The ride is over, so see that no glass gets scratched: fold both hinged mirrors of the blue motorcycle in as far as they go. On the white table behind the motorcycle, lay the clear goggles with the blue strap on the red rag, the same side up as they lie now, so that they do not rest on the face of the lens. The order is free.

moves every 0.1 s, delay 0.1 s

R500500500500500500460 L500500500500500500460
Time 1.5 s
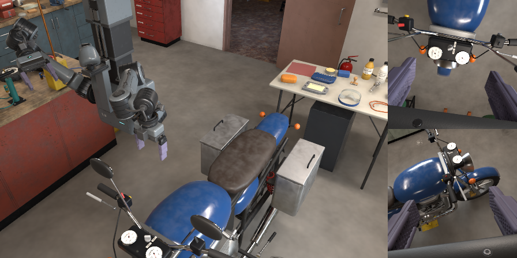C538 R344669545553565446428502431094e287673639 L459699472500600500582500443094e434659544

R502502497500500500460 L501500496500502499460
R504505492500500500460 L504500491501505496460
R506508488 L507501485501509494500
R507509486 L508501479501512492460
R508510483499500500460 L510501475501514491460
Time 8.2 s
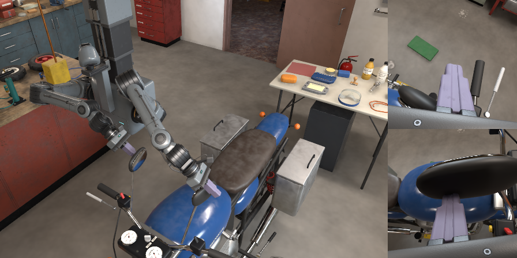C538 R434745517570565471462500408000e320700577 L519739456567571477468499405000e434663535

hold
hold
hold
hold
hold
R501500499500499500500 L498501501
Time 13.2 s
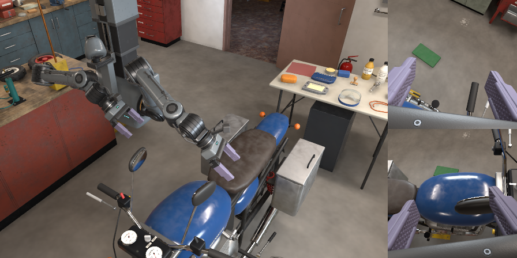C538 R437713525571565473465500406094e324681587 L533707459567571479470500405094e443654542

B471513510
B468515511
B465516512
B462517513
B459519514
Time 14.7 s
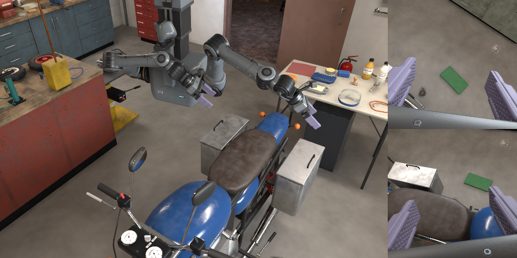C538 R522713581575565487482500402094e398681620 L629707534570571491488500401094e522654597

B435529522
B434529523
B433530523
B433530523
B433530524
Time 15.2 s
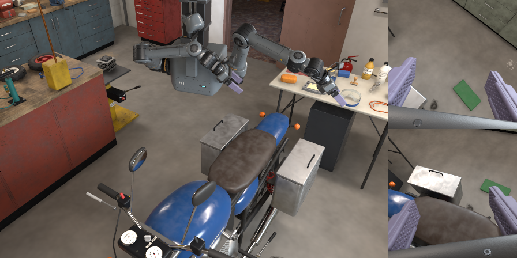C538 R559713614576565493491500400094e431681642 L670707576570571498497500400094e558654629

B432530524
B431530524
B431530524
B432531523
B433530523
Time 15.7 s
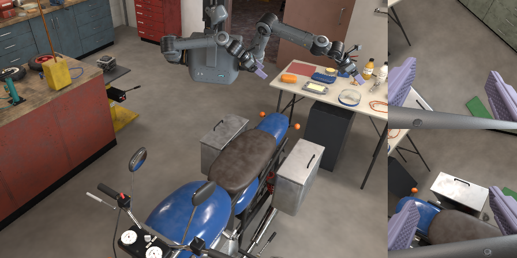C538 R594713651576565500500500400094e464681666 L708707623570571504506500400094e591654666

R500500500 B434529523
B435529523
B436529522
B437528522
B439527521
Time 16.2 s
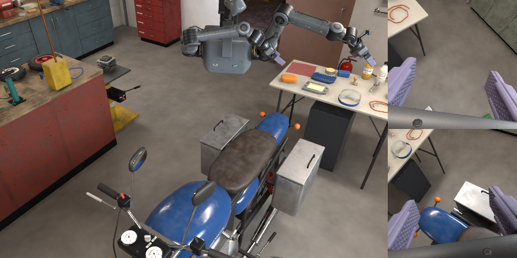C538 R622713685576565506508500400094e494681693 L737707667570571510514500401094e621654704

B441527521
B443526520
B445525519
B447524518
B449523518
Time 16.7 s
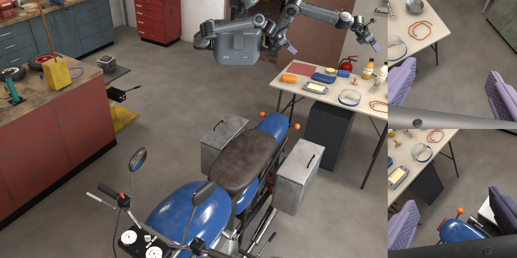C538 R648713725575565513517500401094e518681719 L765707716569571516522500403094e644654740

B452522517
B455520516
B458519514
B460518514
B463517513
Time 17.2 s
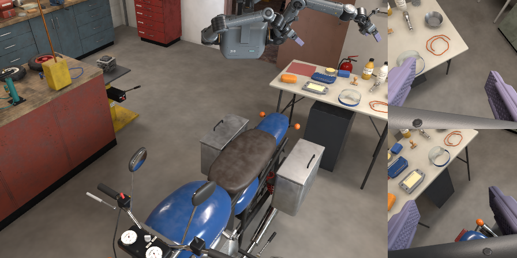C538 R665713754574565517523500403094e536681742 L782708753568571520528500404094e660654770

B467515512
B471514510
B474512509
B477511508
B480509507
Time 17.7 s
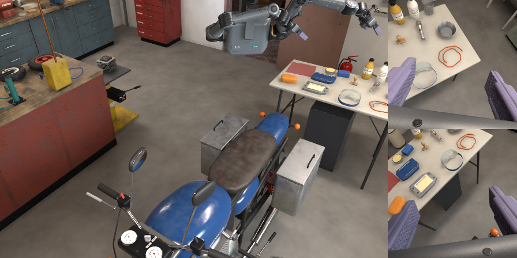C538 R676713775573565521527500404094e548681758 L793707778567571523532500405094e670654792

B484507505
B488505504
B492504503
B495503502
hold
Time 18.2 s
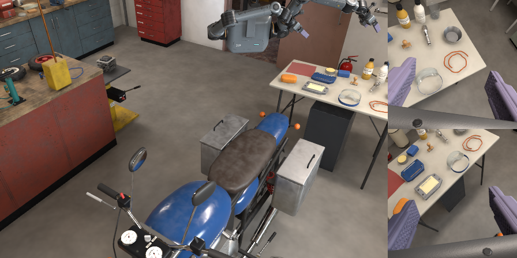C538 R680713783573565522528500404094e553681765 L796707789566571524534500406094e675654801

hold
hold
hold
hold
L501511504500502500500
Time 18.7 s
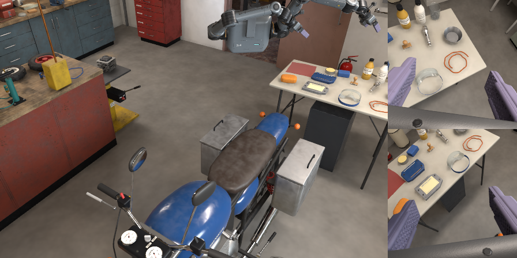C538 R680713784573565522528500404094e553681765 L797707789566571524534500406094e675654802

L502523508500504499500
L504534513500507499500
L505541515500509499500
L505546517500509499500e509503499
L505548518500509499500
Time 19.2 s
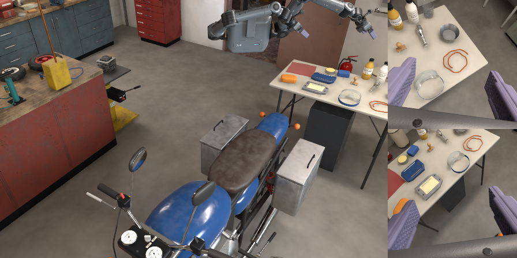C538 R680713784573565522528500404094e553681766 L799724795570570516523500403094e677654804

L505548517499510499500
L505548517499510498500
L505548517500509498500
L505548518500509499500e527515494
L505547518500510499500
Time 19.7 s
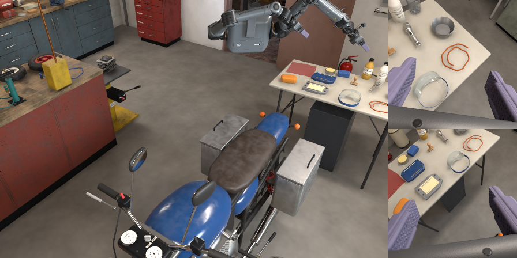C538 R680713784573565522528500404094e553681766 L801751805573568503505499400094e687657804

L504547517500510499500
L504547517500510498500
L505547518500509498500e540522511
L505548518500509499500e541525515
L504548517500510499500e541529516
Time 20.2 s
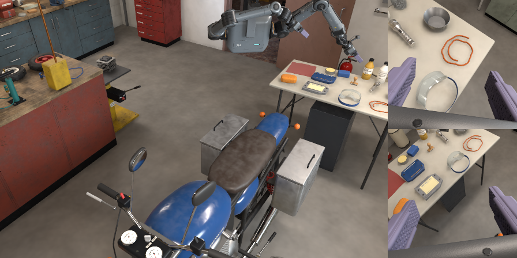C538 R680713784573565522528500404094e553681766 L804777814574566489487499401094e707668806

L504547517499510499500e539533517
L505547517499510499500e538538519
L504548517500510498500e536541520
L504547518500509498500e533544522
L504547517499509499500e529545526
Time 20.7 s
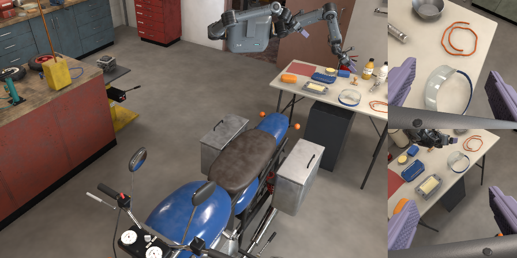C538 R680713784573565522528500404094e553681766 L806801823573565477470499405094e728688816

L504547517500510499500e526547531
L503545517500510499500e521545534
L503542515500508499500
L502533511499506499500
L501521507499505499500
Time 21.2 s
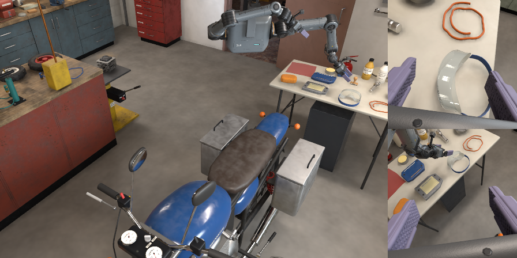C538 R680713784573565522528500404094e553681766 L808828833569563464453500412094e741712832

L501510504
hold
hold
hold
L506509495501500500492
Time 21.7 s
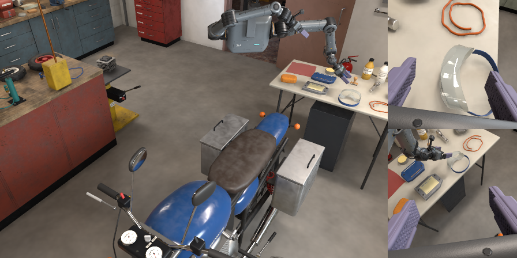C538 R680713784573565522528500404094e553681766 L808832834568562461450500413094e742719837

L512518490501501500500
L516525486
L518528484500501500500
L515526487
L511522492500501500500
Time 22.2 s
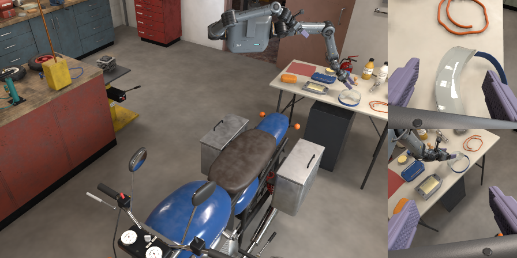C538 R680713784573565522528500404094e553681766 L816843828567562460449500414086e743728844

L509521494
L508521495
L506519495
L505516496
L503509498
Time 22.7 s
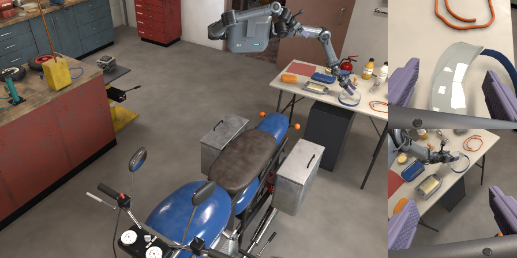C538 R680713784573565522528500404094e553681766 L820854825567562460448500414086e741742852

L501503500
hold
hold
L500500500500500500495
hold
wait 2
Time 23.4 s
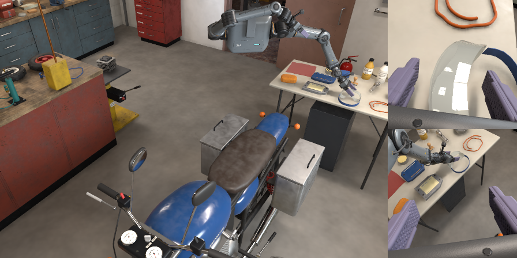C538 R680713784573565522528500404094e553681766 L821856825567562460448500414086e740746853

L499500500500500500495
L500500500500500500495
L500500500500500500495
L500500500500500500495
L500500500500500500495
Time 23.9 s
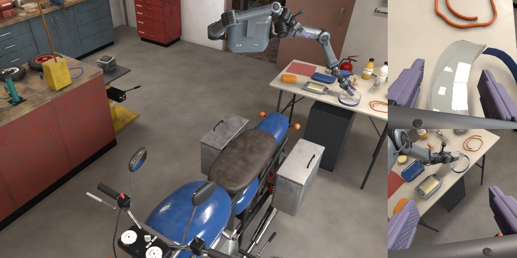C538 R680713784573565522528500404094e553681766 L821856825567562460448500414071e740746853

L500500500500500500495
L500500500500500500495
L500500500500500500495
L500500500500500500495
L500500500500500500495
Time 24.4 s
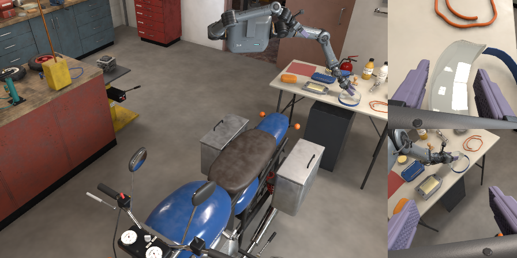C538 R680713784573565522528500404094e553681766 L821856825567562460448500414058e740745853

L500500500500500500495
L500500500500500500495
L500500500500500500495
hold
L500498500
L500488502500499500495
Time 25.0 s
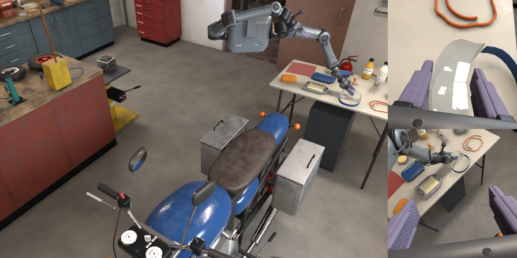C538 R680713784573565522528500404094e553681766 L821856825567562460448500415051e740746853

L499476504500498500500
L498464507500497501500
L495458512500496501500
L489463524500492500500
L483473536500489500500
